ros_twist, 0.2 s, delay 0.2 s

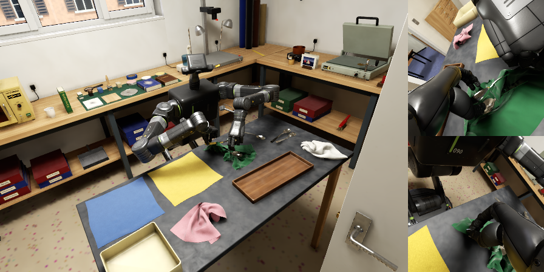R 344 -132 70, -1 0 -100, -48 88 0, 0, tips 15 42 123, 23 51 125, 7 53 125, -10 42 56, -22 42 51. L 466 -52 75, 0 0 -100, -53 85 0, 38, tips 15 -21 124, 24 -74 125, 6 -74 125, -10 -40 66, -22 -39 59. Base. Camera 1252 -754 823, -70 46 -54, 59 80 -8

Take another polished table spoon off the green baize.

right_twist: {linear: {x: 0.002, y: 0.001, z: 0.016}, angular: {x: 0.00, y: 0.00, z: 0.00}}
right_gripper: {position: 0.000}
right_thumb: {thumb_x: 0.000, thumb_y: 0.000, thumb_z: 0.000}
right_index: {index_x: 0.000, index_y: 0.000, index_z: 0.000}
right_middle: {middle_x: 0.000, middle_y: 0.000, middle_z: 0.000}
right_ring: {ring_x: 0.000, ring_y: 0.000, ring_z: 0.000}
right_little: {little_x: 0.000, little_y: 0.000, little_z: 0.000}
left_twist: {linear: {x: 0.000, y: -0.005, z: 0.001}, angular: {x: 0.00, y: 0.00, z: 0.07}}
left_gripper: {position: 0.040}
left_thumb: {thumb_x: 0.000, thumb_y: 0.000, thumb_z: 0.000}
left_index: {index_x: 0.000, index_y: 0.000, index_z: 0.000}
left_middle: {middle_x: 0.000, middle_y: 0.000, middle_z: 0.000}
left_ring: {ring_x: 0.000, ring_y: 0.000, ring_z: 0.000}
left_little: {little_x: 0.000, little_y: 0.000, little_z: 0.000}
cmd_vel: {linear: {x: 0.000, y: 0.000}, angular: {z: 0.00}}
